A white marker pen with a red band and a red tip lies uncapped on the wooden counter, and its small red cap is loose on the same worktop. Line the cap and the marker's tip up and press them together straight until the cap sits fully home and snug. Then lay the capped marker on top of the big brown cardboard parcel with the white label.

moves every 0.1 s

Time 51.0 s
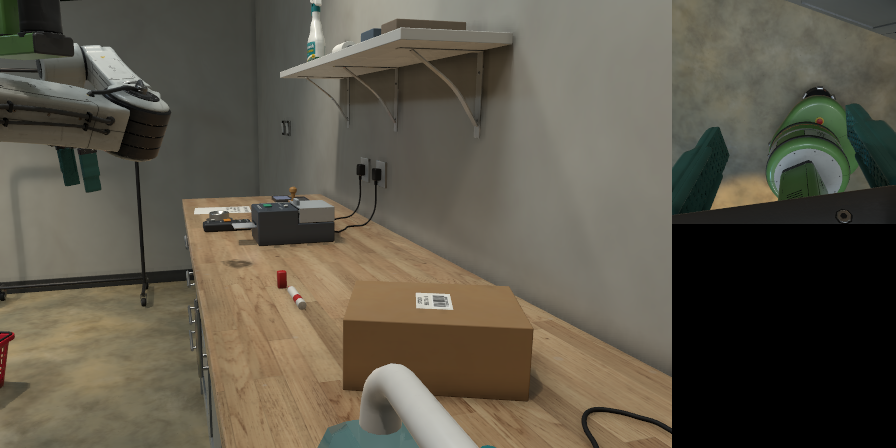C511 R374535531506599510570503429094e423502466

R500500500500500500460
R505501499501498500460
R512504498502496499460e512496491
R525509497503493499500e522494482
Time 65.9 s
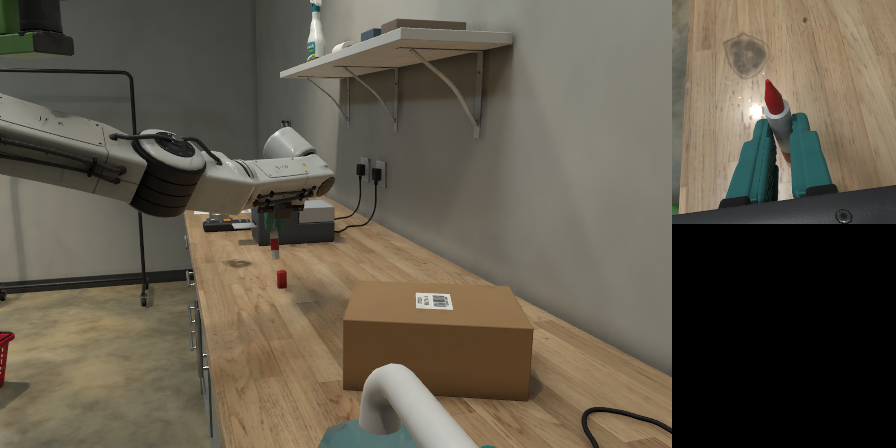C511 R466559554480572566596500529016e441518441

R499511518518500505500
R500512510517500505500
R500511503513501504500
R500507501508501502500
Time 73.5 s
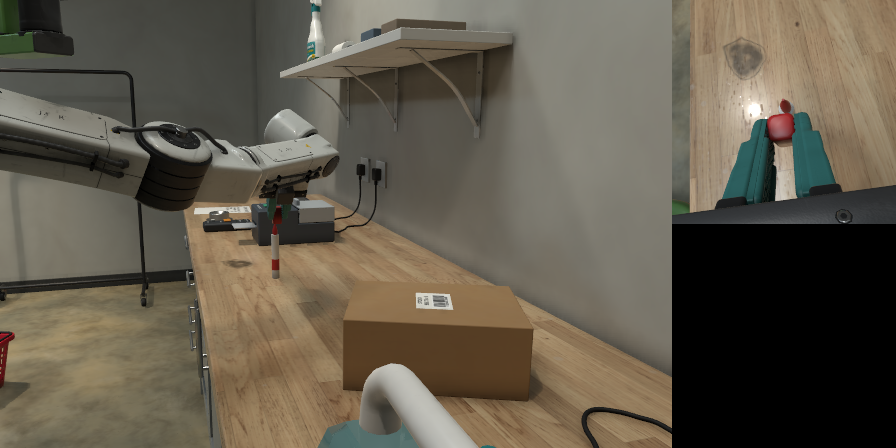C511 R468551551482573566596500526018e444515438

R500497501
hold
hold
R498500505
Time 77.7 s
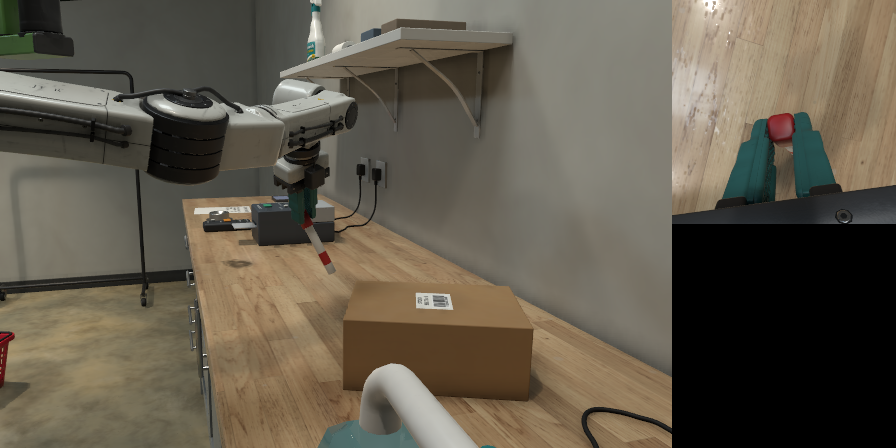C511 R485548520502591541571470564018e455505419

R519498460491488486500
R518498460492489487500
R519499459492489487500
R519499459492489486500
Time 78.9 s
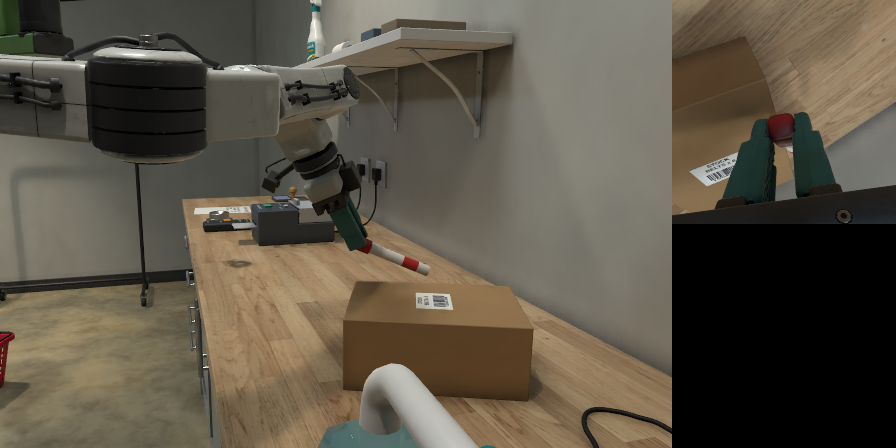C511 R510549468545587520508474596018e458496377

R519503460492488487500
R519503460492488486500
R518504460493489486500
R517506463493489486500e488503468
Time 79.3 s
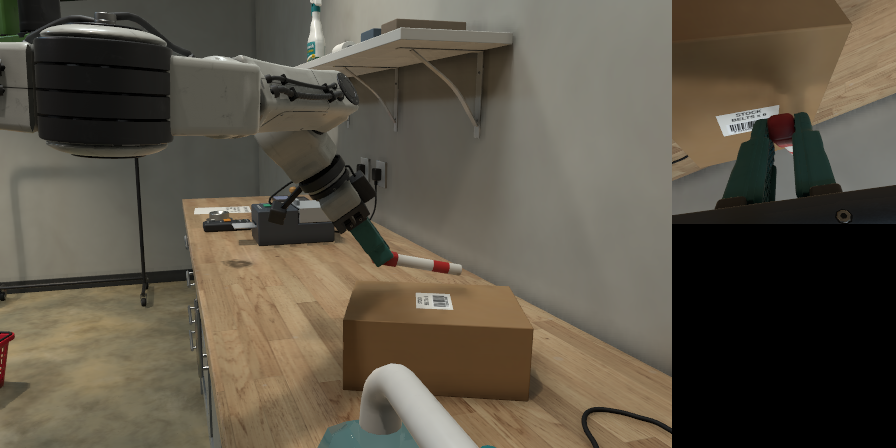C511 R518550451559579519487485598018e454495362

R513512472493490487500
R508517482493491488500
R504517491495493491500
R501513497497495494500
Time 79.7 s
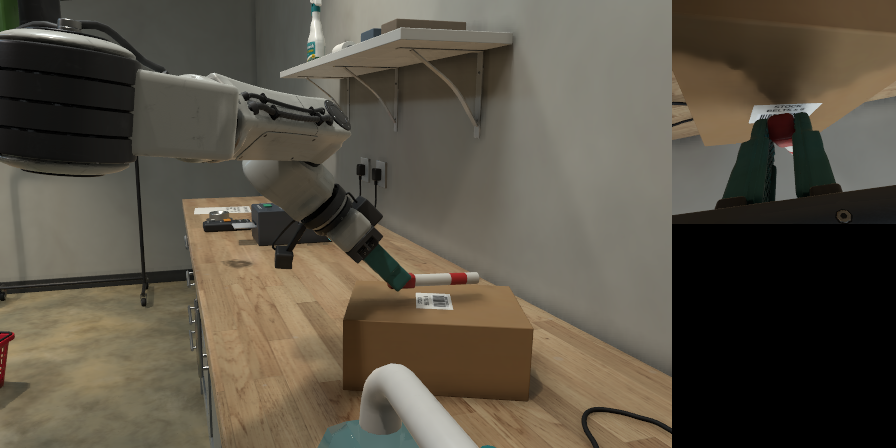C511 R522557442569570521472498596018e451498355

R499507500
hold
hold
hold
R500503500
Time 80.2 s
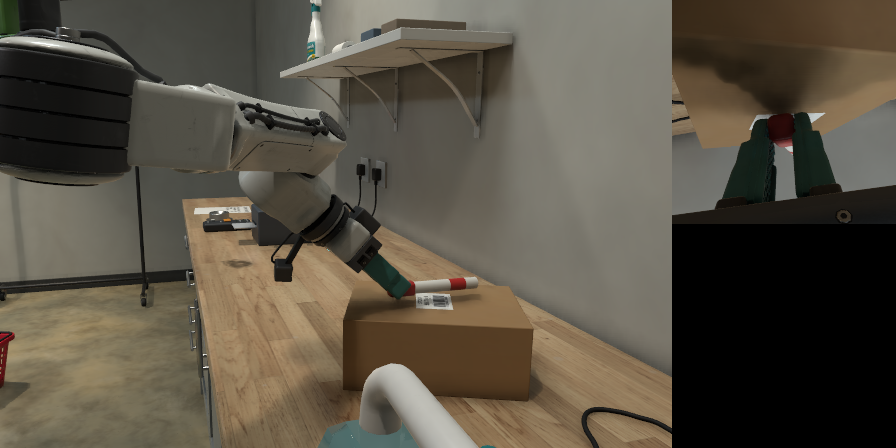C511 R522559442570568522470500595018e451499354

R501507500
R500508500
R500505500
R500502500
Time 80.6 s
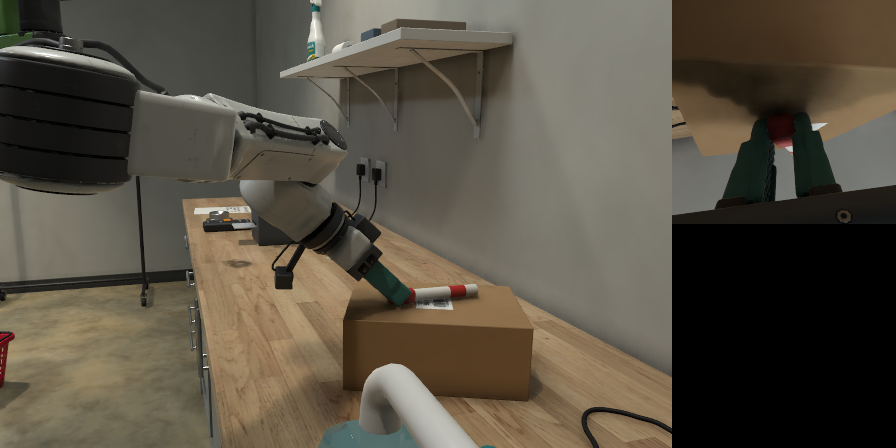C511 R522561442570568522470500595018e451500355

hold
hold
R499499500500499500518
hold
R500500500
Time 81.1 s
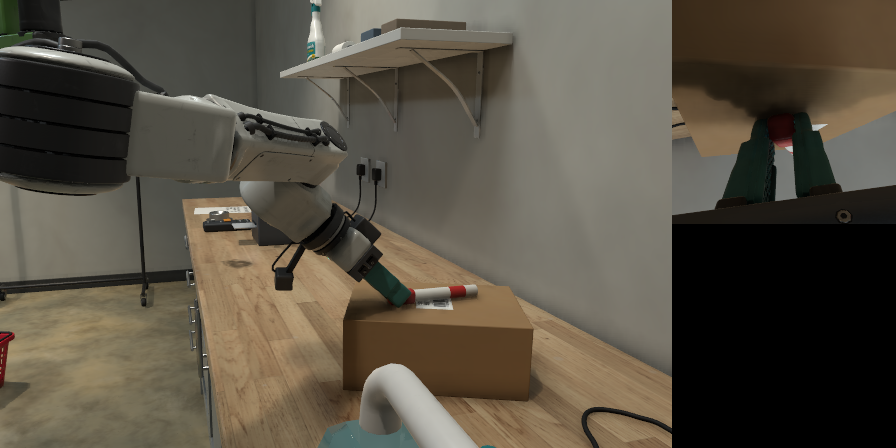C511 R522561442570568522469500595018e451500354

hold
hold
hold
hold
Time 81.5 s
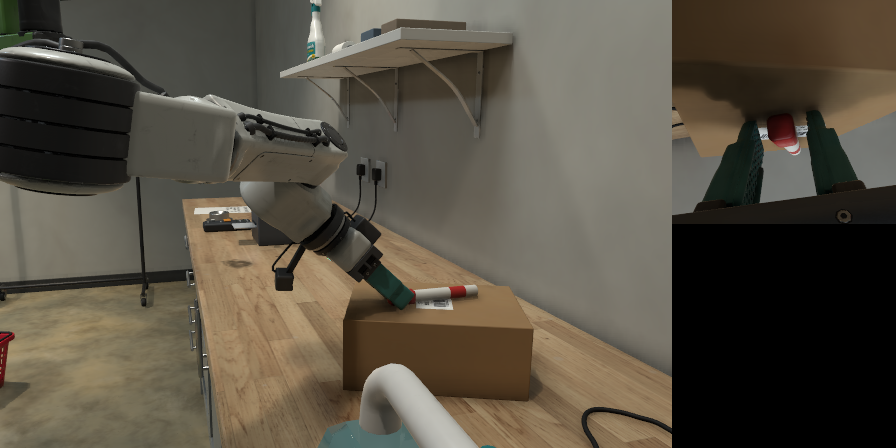C511 R522562442570568523469500595036e451500355

hold
R500499500500501500513
R498495500
R496489499
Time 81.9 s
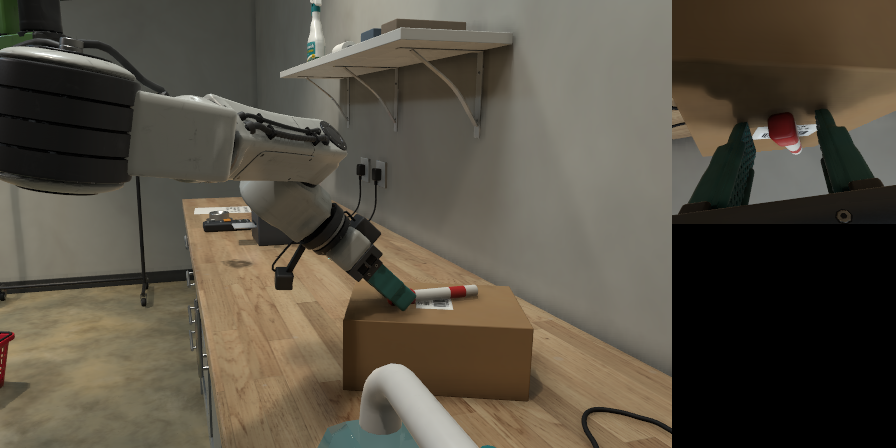C511 R522561442570568522470500595049e451500355

R491480497499500502500
R485472495498500505500
R478467494497500509500e498473492
R474467492496500512500
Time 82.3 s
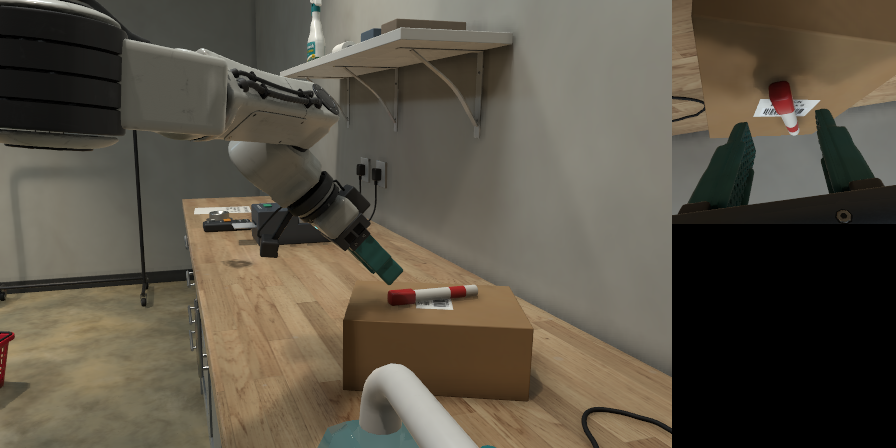C511 R517552441567572520470500595049e450491352

R478474494497500511500
R485482496498500507500
R492492498499500504500
hold
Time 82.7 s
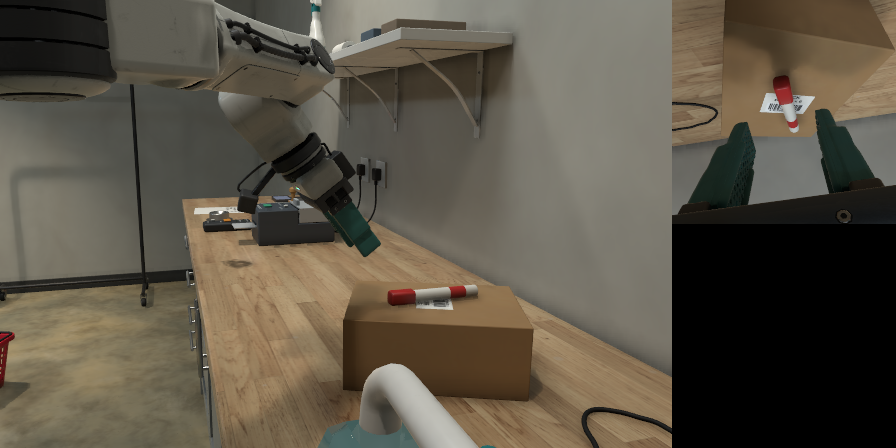C511 R509542438557581518470500595049e449484350

hold
hold
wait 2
R500500499
hold
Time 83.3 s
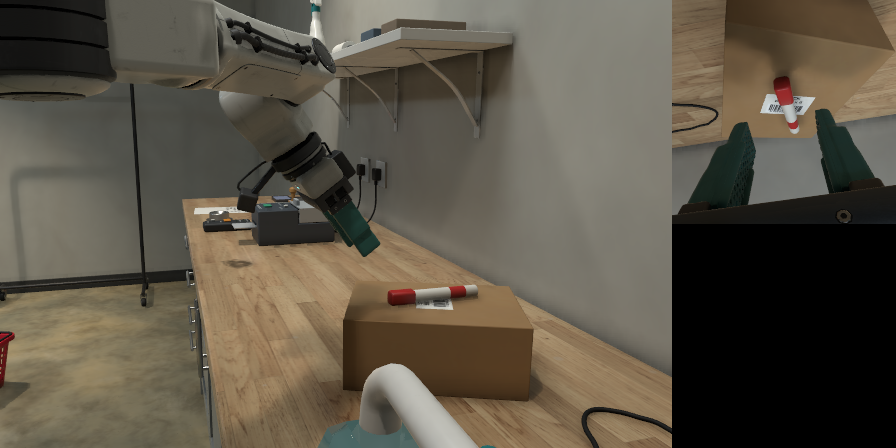C511 R509542438556581518470500595049e449484350

hold
hold
hold
hold
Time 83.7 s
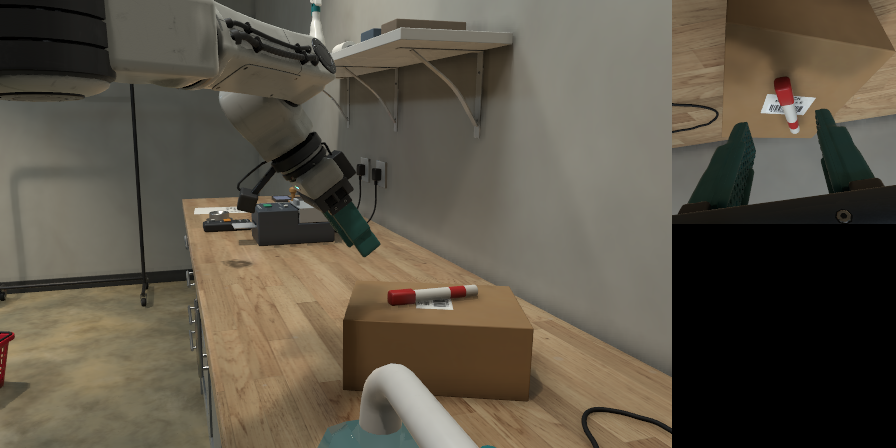C511 R509542438556581518470500595049e449484350

hold
hold
hold
hold
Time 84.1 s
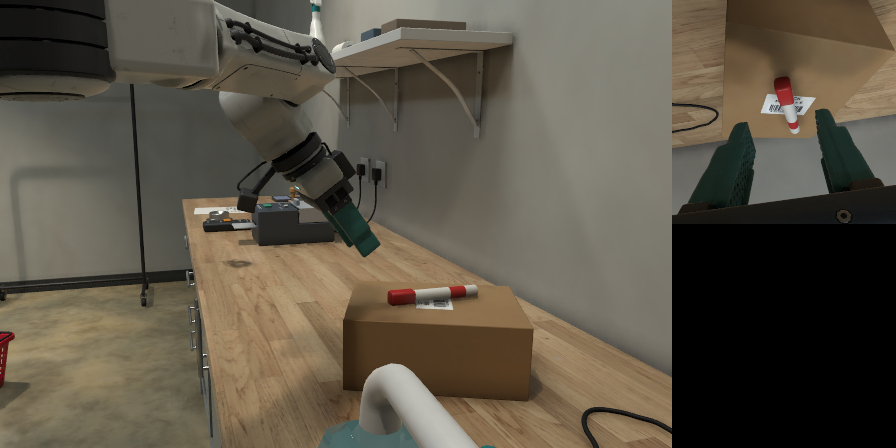C511 R509542438556581518470500595049e449484350

done
